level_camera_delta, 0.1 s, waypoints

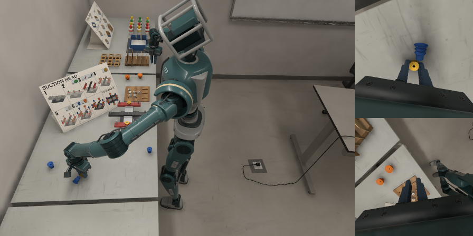R -104 926 1438, -1 100 -1, 94 1 -34, 14. L -415 1105 619, 0 100 -1, -90 0 44, 23. Base. Camera 1970, 5 72 69, 100 -7 0

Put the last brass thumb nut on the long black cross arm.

R499499500499500501500 L500480500501499501491 B500500500
